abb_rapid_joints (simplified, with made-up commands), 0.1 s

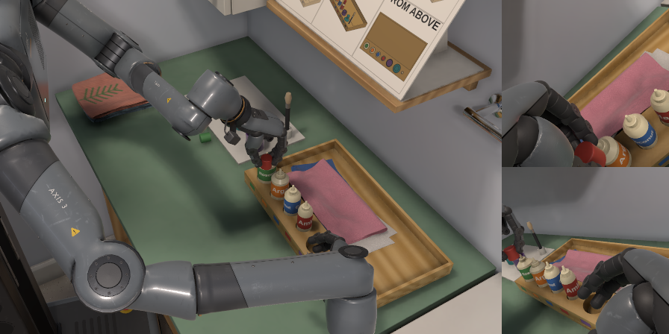R joints 23 53 -16 65 117 -81 -26, 527 -326 142, -42 67 -61, 85 52 -1, 53, tips 17 12 124, 27 81 125, 6 81 125, -13 40 67. L joints 37 10 -61 95 1 -93 76, 529 -77 163, 0 2 -100, -99 -11 -1, 15, tips 17 -28 123, 25 -61 125, 6 -60 125, -14 -43 56. Torso joints 744. Camera 261 -930 991, 19 70 -69, 96 -27 -1
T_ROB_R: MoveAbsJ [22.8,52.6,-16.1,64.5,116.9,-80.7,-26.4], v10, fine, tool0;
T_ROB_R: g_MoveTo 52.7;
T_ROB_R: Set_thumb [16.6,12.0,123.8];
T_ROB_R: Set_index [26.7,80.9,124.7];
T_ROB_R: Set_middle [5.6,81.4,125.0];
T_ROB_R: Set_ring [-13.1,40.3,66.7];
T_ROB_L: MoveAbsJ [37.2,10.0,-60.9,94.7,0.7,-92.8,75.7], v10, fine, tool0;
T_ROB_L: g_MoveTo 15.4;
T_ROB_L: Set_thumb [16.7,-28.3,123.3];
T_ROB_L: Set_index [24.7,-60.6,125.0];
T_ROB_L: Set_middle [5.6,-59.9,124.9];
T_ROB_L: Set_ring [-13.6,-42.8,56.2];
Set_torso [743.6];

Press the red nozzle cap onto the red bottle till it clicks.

T_ROB_R: MoveAbsJ [22.7,52.6,-16.1,64.6,116.9,-80.7,-26.3], v10, fine, tool0;
T_ROB_R: g_MoveTo 52.6;
T_ROB_R: Set_thumb [16.7,12.1,123.8];
T_ROB_R: Set_index [26.7,81.1,124.8];
T_ROB_R: Set_middle [5.6,81.5,125.0];
T_ROB_R: Set_ring [-13.2,40.6,65.9];
T_ROB_L: MoveAbsJ [41.5,6.0,-61.2,87.1,3.2,-88.0,73.8], v400, fine, tool0;
T_ROB_L: g_MoveTo 0.5;
T_ROB_L: Set_thumb [19.7,-52.7,114.8];
T_ROB_L: Set_index [23.7,-46.8,119.8];
T_ROB_L: Set_middle [5.6,-47.5,119.2];
T_ROB_L: Set_ring [-13.4,-42.2,56.7];
